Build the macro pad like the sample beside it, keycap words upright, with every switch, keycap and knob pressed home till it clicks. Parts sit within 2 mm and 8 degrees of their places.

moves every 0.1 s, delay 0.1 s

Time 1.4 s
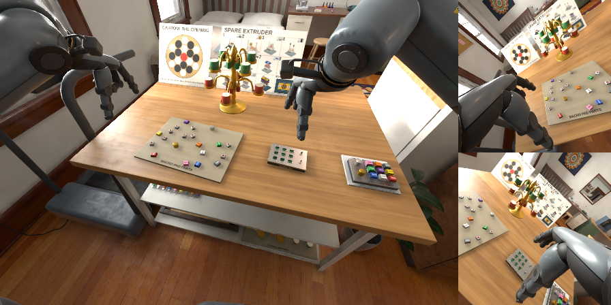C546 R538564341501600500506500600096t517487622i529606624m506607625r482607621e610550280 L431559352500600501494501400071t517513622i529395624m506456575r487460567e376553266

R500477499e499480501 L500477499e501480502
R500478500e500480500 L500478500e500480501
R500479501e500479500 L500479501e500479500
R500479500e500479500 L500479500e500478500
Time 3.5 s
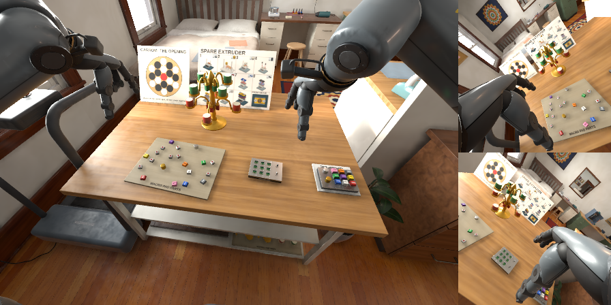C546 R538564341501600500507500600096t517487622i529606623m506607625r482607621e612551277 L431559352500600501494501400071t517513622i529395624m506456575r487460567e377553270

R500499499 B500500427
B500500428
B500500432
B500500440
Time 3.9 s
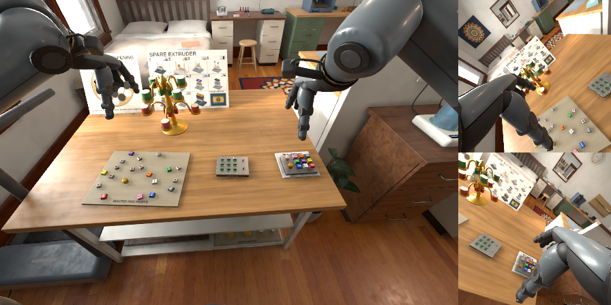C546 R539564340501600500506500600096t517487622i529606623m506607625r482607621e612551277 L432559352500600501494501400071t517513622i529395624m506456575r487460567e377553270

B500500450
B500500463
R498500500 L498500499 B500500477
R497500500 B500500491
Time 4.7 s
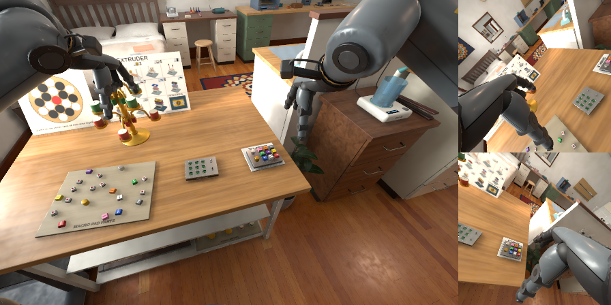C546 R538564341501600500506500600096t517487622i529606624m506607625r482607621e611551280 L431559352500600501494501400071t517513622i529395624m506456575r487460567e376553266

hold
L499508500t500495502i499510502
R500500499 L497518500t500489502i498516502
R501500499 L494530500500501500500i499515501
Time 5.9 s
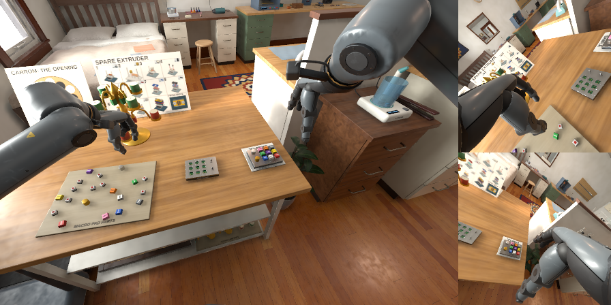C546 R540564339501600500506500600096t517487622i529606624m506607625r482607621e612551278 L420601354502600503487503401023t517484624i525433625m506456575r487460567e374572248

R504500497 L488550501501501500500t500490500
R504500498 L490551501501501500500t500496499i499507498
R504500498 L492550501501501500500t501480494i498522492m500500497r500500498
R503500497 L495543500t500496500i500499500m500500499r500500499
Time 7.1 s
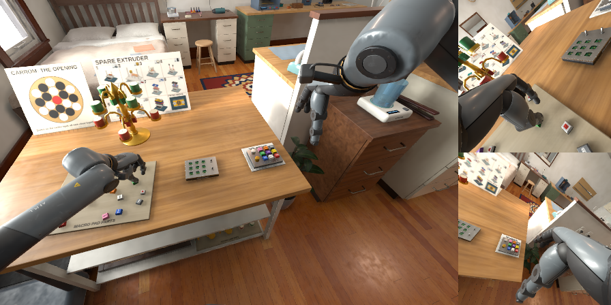C546 R544564337501600500506500600096t517487622i529606624m506607625r482607621e615551273 L414638355502600504484505401009t516471623i525436625m506456575r487460566e379586243

hold
hold
L499490500
L499479500
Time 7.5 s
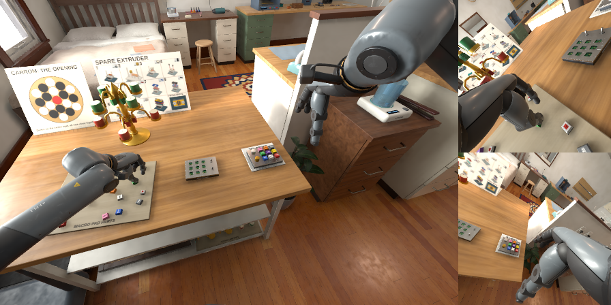C546 R544564336501600500506500600096t517487622i529606624m506607625r482607621e615551273 L414636355502600504484505401009t516471623i525436625m506456575r487460566e379585243

L500469500
L501465500
L501470500
L500480500
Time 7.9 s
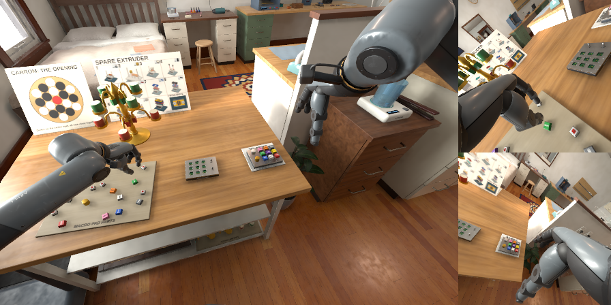C546 R544564336501600500506500600096t517487622i529606624m506607625r482607621e615551273 L414623355502600505484505401009t516471623i525436625m506456575r487460566e376579244

L500490500
hold
hold
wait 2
L492499501
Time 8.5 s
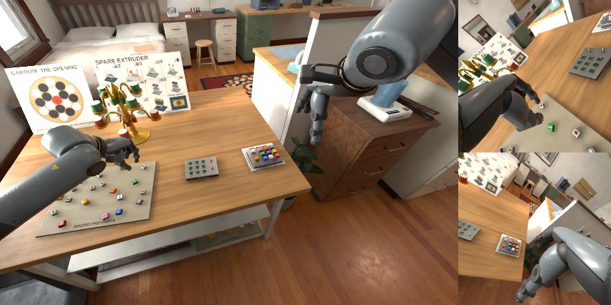C546 R544564336501600500506500600096t517487622i529606624m506607625r482607621e615551273 L414620355502600504484505401009t516471623i525436625m506456575r487460566e376578244

L484499502
L474502502500501500500
L465504502500502500500
L459507502500502500500
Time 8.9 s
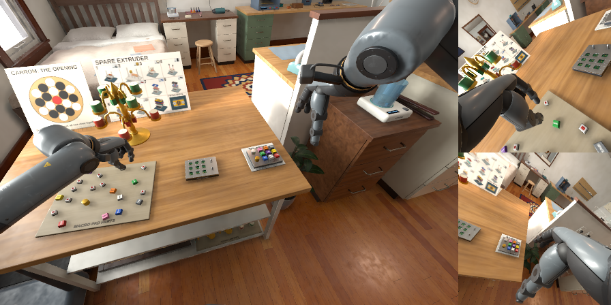C546 R544564336501600500506500600096t517487622i529606624m506607625r482607621e615551273 L405621355502600504483505402009t516471623i525436625m506456575r487460566e375575242

L455510503500502500500
L455512503500502500500
L456513503500502500500
L457515503500502500500
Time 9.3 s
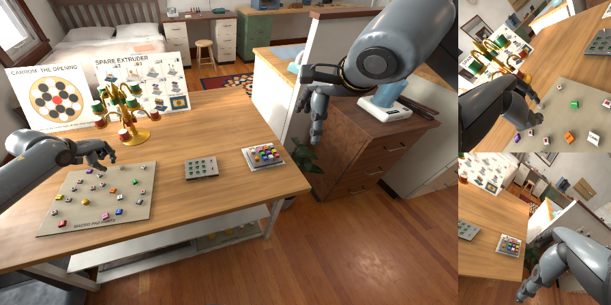C546 R544564336501600500506500600096t517487622i529606623m506607625r482607621e615551273 L386625357503600504479505402009t516471623i525436625m506456575r487460566e374574242

L459518503
L468520502500501500500
L479520502
L490517501500501501500
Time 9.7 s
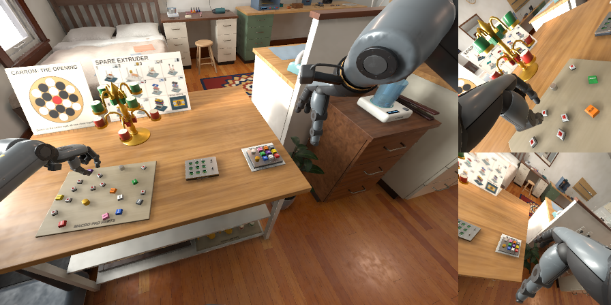C546 R544564336501600500506500600096t517487622i529606623m506607625r482607621e615551273 L370633358503600504478505403009t516471623i525436625m506456575r487460566e376577245

L498512500
L500506499
hold
hold
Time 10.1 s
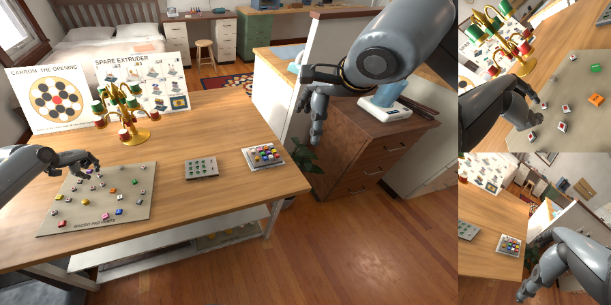C546 R544564336501600500506500600096t517487622i529606624m506607625r482607621e615551273 L368638358502600504477505403009t516471623i525436625m506456575r487460566e376579246

hold
hold
L504501504
L507502507
L507505507500501500500
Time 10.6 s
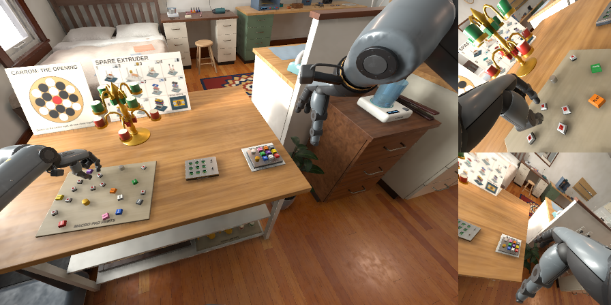C546 R544564336501600500506500600096t517487622i529606623m506607625r482607621e615551274 L370638360502600504477505403009t516471623i525436625m506456575r487460566e377579247

L504509504
L502510502
L501509500
hold
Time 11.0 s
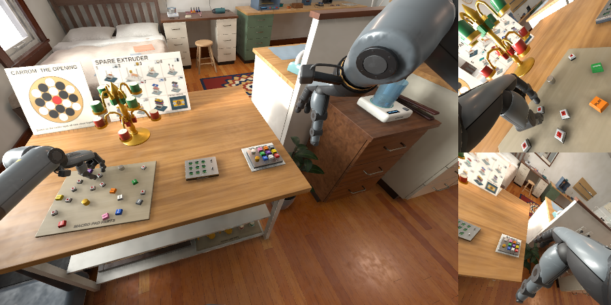C546 R544564336501600500506500600096t517487622i529606623m506607625r482607621e615551273 L371642361502600504476505403009t516471623i525436625m506456575r487460566e378581249

L500502500
hold
hold
L500500500t501498500i500502500
L500498499t500496500i499504500
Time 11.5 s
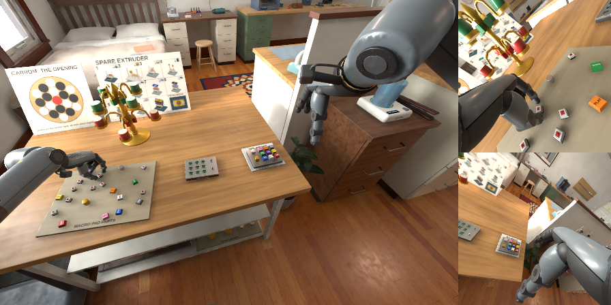C546 R544564337501600500506500600096t517487622i529606624m506607625r482607621e615551274 L371642361502600504476505403009t516471623i525436625m506456575r487460566e378581249

hold
Lt500497500i500505500
Lt500497500i499505500
Lt500497500i499505500
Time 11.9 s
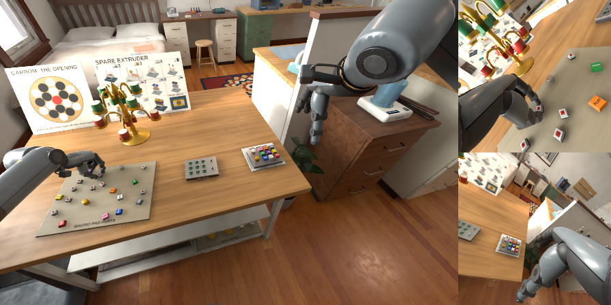C546 R544564336501600500506500600096t517487622i529606624m506607625r482607621e615551273 L371642361502600504476505403002t517467623i525441625m506456575r487460566e378581249

Lt501500500i500501500
L500500500t501499500i500502499m500500498r500500499
L500497500r500500498
L501493500t500497499i500503499m500500497
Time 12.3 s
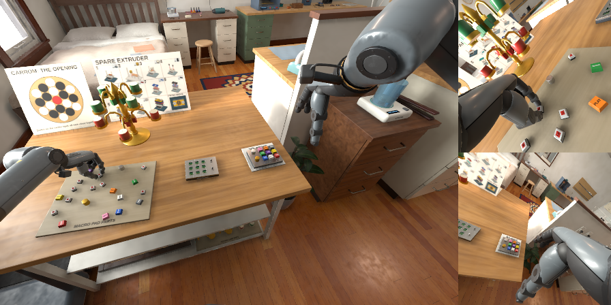C546 R544564336501600500506500600096t517487622i529606623m506607625r482607621e615551273 L371641361502600504476505403002t517467624i524443625m506456574r487460566e378581249

L506488501500502500500t500496499r500500498e497493500
L514484503500504500500e496490502
L527483506500506500500e498494504
L540485508500509499500
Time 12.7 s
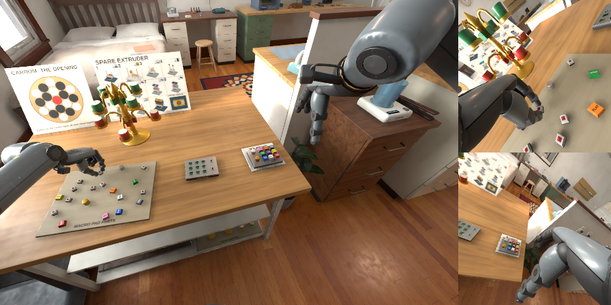C546 R544564336501600500506500600096t517487622i529606624m506607625r482607621e615551273 L375636362502600504472505404001t516467623i524443625m506456572r487460564e377578249

L547488509500511500500
L550490510500512500500
L552493510500512499500
L552494510500512499500
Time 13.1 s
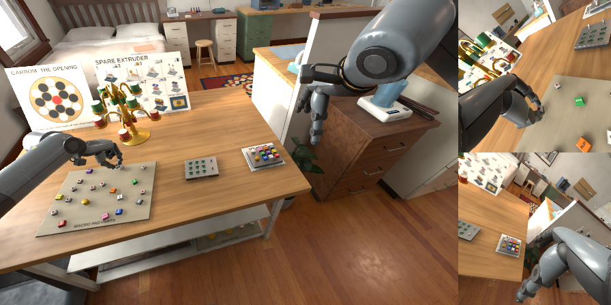C546 R544564336501600500506500600096t517487622i529606624m506607625r482607621e615550273 L396631366503600504457505410001t516466623i524443625m506456572r487460564e378580255

L552495510500512500500
L552496510500512500500
L552497510500512500500
L552498510500512500500
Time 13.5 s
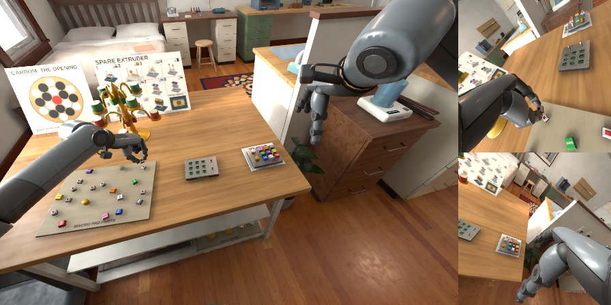C546 R544564336501600500506500600096t517487622i529606623m506607625r482607621e615550273 L419629370504600503441504419001t516466623i524443625m506456572r487460564e383583265

L552499509500512499500
L552499509500512499500
L551500509500512500500
L551501510501512500500
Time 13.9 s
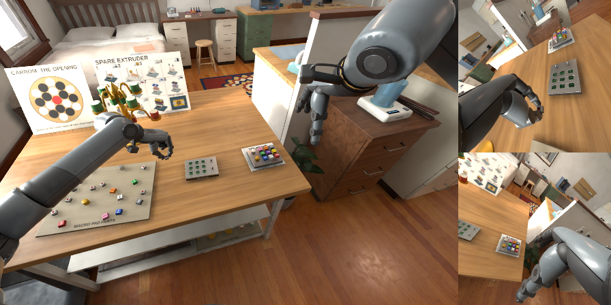C546 R544564336501600500506500600096t517487622i529606624m506607625r482607621e615550273 L442629374504600502427504432001t516466623i524443625m506456572r487460564e392587276

L552503510501511499500
L550505509500511499500
L542508507500510500500
L531511505500507500500
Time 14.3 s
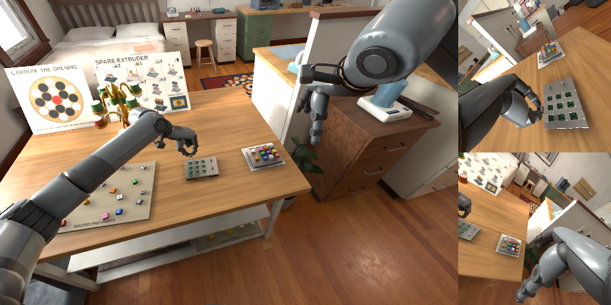C546 R544564336501600500506500600096t517487622i529606624m506607625r482607621e615550273 L464631378505600501416505446001t516466623i524443625m506456572r487460564e404589287

L516512502
L504511500
L499506500
hold
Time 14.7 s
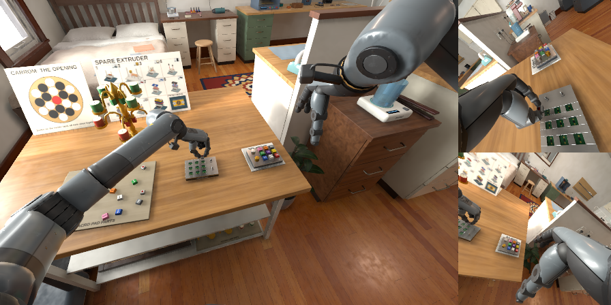C546 R544564336501600500506500600096t517487622i529606623m506607625r482607621e615551273 L470635379505600501414504449001t516466623i524443625m506456572r487460564e407590289

hold
L500500500500501500500
hold
hold
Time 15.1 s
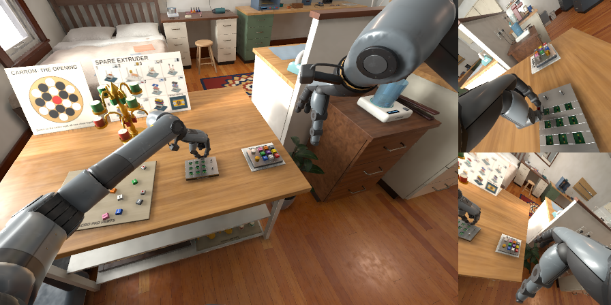C546 R544564336501600500506500600096t517487622i529606624m506607625r482607621e615551273 L470636380505600501414505450001t516466623i524443625m506456572r487460564e407590289

hold
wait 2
L500494499
L501489499
L502492498
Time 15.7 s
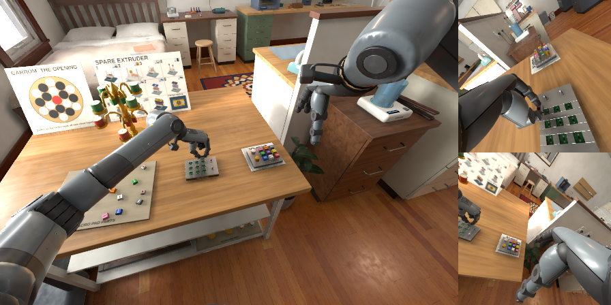C546 R544564336501600500506500600096t517487622i529606623m506607625r482607621e615551273 L470634379505600501414505450001t516466623i524443625m506456572r487460564e407590289

L503500496501501500500
L501507497
L500509499
L500506500
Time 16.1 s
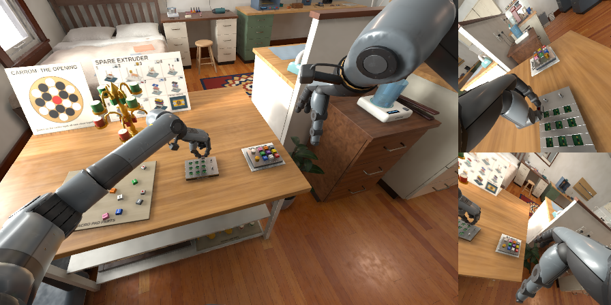C546 R544564336501600500506500600096t517487622i529606624m506607625r482607621e615551273 L471635378505600501413505450001t516466623i524443625m506456572r487460564e407590288

hold
hold
hold
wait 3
L499505498500497500500
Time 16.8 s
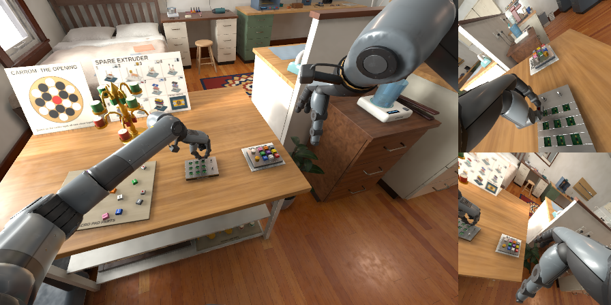C546 R544564336501600500506500600096t517487622i529606623m506607625r482607621e615551273 L471636378505600501413505450001t516466623i524443625m506456572r487460564e407591288

L498509497500495499500
L498508498
L500505501
L501504502
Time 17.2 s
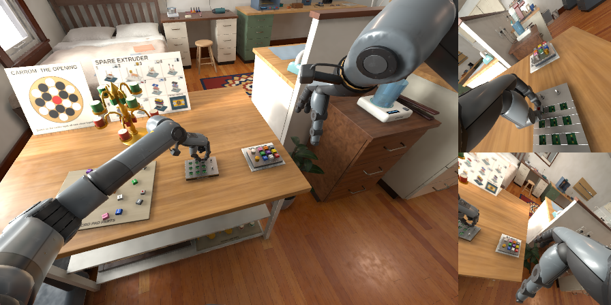C546 R544564336501600500506500600096t517487622i529606623m506607625r482607621e615551274 L470639378506600502416506447001t516466623i524443625m506456572r487460564e407592287

L501504502
hold
L500501499
hold
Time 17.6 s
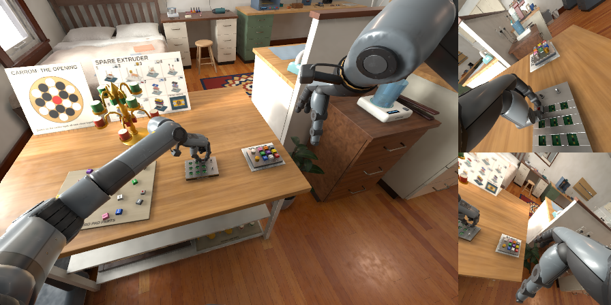C546 R544564337501600500506500600096t517487622i529606623m506607625r482607621e615551274 L471640379506600502416506447001t516466623i524443625m506456572r487460564e407592287

hold
hold
hold
hold
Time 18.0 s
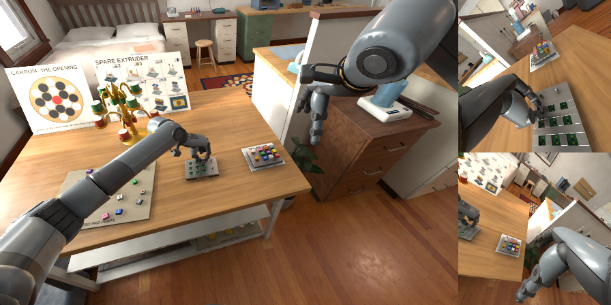C546 R544564336501600500506500600096t517487622i529606624m506607625r482607621e615551274 L471640378506600502416506447000t516466623i524443625m506456572r487460564e407592287

L500501500500499500500t501499500i500501500
L500500500t500501500i500501500
Li500499500
Lt500502500i500498500
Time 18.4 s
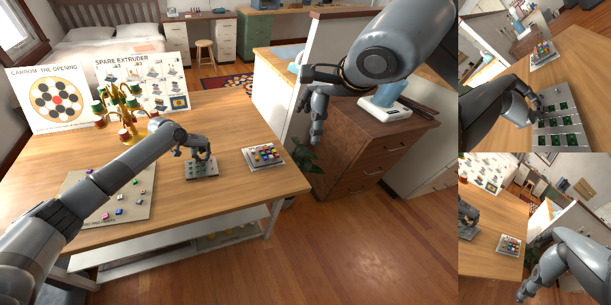C546 R544564336501600500506500600096t517487622i529606623m506607625r482607621e615551273 L471640378506600502416506446002t516467623i524442625m506456572r487460564e407593287

L500497500500501500500t500503500i500497500
L499494500t500504500i500497500
L497491499i500495500m500500501r500500501
L494492498499500501500m500500502r500500502
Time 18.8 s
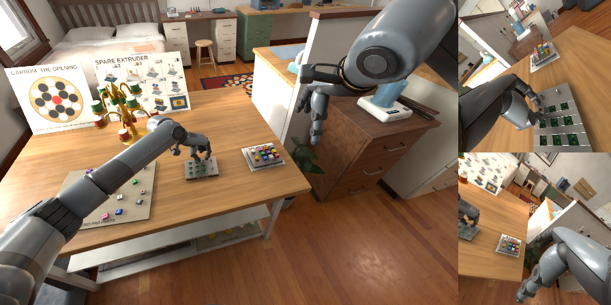C546 R544564336501600500506500600096t517487622i529606624m506607625r482607621e615550273 L470637378506600502415506447007t516471623i525438625m506456572r487460564e406592287

L490495496498500501500t501501500m500500502r500500502
L488498496498500501500m500500502r500500502
L492505497
L498509499
